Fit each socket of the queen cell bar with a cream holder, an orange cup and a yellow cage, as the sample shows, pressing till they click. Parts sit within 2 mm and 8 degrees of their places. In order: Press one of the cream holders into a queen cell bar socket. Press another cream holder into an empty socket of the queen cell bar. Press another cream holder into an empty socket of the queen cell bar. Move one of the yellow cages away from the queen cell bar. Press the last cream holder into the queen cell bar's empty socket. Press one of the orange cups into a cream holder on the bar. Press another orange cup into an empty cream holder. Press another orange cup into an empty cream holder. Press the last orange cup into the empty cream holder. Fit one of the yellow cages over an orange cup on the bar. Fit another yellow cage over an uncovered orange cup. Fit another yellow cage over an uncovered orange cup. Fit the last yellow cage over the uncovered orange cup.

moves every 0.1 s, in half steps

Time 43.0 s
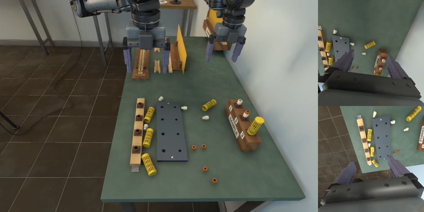C546 R492575356500600500600500501094e435546421 L562589398500600500600500501094e546540485

hold
B500497495
B500489482
B500479465
B501470450
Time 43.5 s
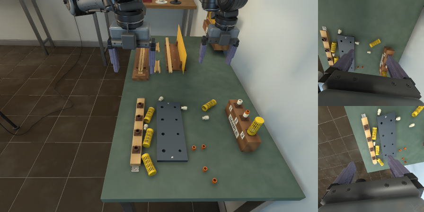C546 R479575356500600500600500494094e428546424 L552588392500600500600500494094e542540481

B502463441
B503461437
B504463438
B504467445
B503475458
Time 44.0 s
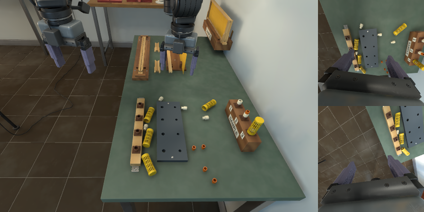C546 R436575358500600500596500471094e403546436 L515589377500600500596500472094e527540466

B502484474
B500494490
hold
hold
hold
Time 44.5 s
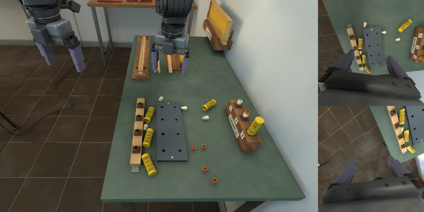C546 R431575359500600500595500469094e398546439 L511589376500600500595500469094e523540463

hold
hold
hold
hold
L501500494498502498500
L504500487495504495500
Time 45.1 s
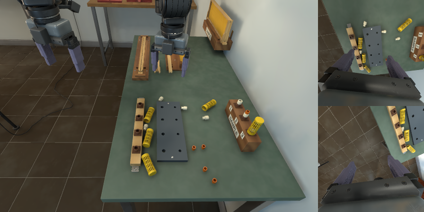C546 R431575359500600500595500469094e398546439 L511589375501600499595498468094e524540463

L506500477491508494500
L507500471487512492500
L506500463486514489500
L506500454482516487500
L501498447478520486500
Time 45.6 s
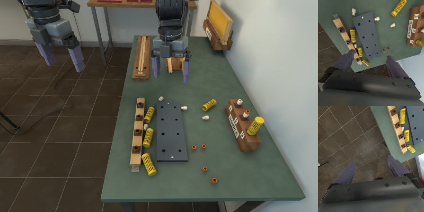C546 R431575359500600500595500469094e398546439 L512589364510598484589484457094e534540459

L499496445478524488500
L493496444476528488500
L485496445473530489500
L481498448475532492500e563476462
L471502454477536494500e566472457
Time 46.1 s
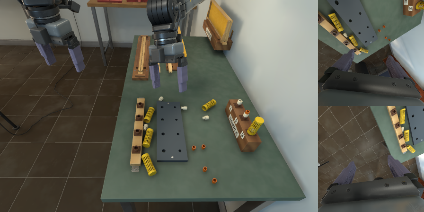C546 R431575359500600500595500469094e398546439 L509588349512590458571463440094e552535448

L468504464478540496500e569466451
L466510476480542499500e565460450
L465516490486542500500e564452448
L469522503492544501500e562446444
L479528517495544503500e560440443
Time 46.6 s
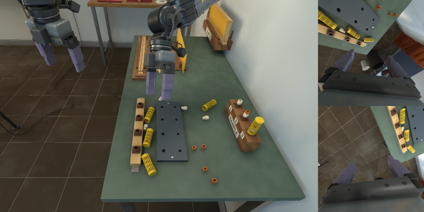C546 R431575359500600500595500469094e398546439 L501591345495583445545453424094e570523432

L488534532501542504500e556434443
L500538545510540504500e549430439
L514538551514536500500e543428440
L528536560518532499500e536426441
L544534562522530500500e530426444
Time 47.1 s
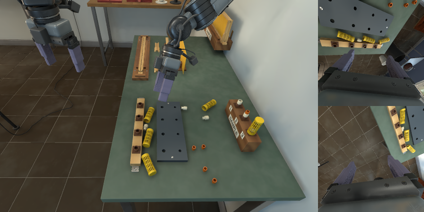C546 R431575359500600500595500469094e398546439 L504602359475588461513463408094e583504416

L554528562523526498500e525428451
L563522561525520496500e518430454
L567516558525516494500e511434457
L570510553524512492500e508440463
L567504548524510492500e505446468
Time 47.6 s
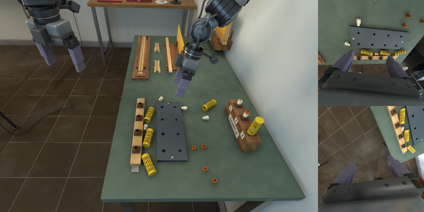C546 R431575359500600500595500469094e398546439 L522607376475596486496485401094e588485404

L564500541521506494500
L557496532517504493500
L546496528513504494500
L533496520511502496500
L522498512507500497500
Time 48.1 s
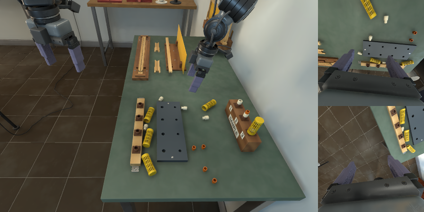C546 R431575359500600500595500469094e398546439 L535606383480598501492499400094e588475398

L511498506504500499500
hold
hold
hold
hold
R500508500e500508500 L500508500e500508500
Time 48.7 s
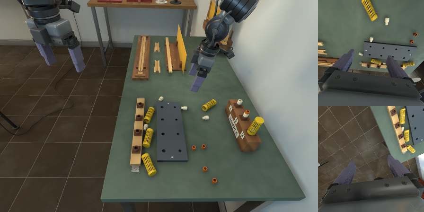C546 R431575359500600500595500469094e398546439 L536606384480598502492500400094e588474397

R500524500e500522500 L500524500e500524500
R500540502e500536502 L500540500e500540502
R500548500e500542502 L498548500e501550504
R500548500e500542502 L500548502e501550504
R500544500e500540502 L500544500e500546502
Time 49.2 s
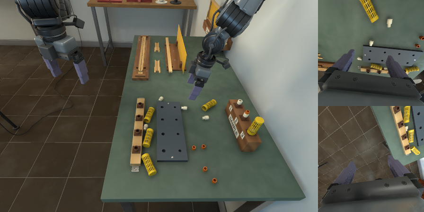C546 R431587359500600500595500469094e398556440 L536618384480598502492500400094e588485398

R500538500e500538500 L500538498e500538500
R500536500e500538500 L500536500e500534498
R500528500e500538498 L502528502e499526494
Re501526496 L500512500e499510492
L500502500
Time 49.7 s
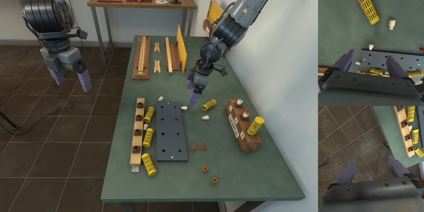C546 R431594359500600500595500469094e398565439 L536625384480598502492500400094e588493397

R500500498
hold
hold
R500500500 L518506489500494500460
L541514477498486500460
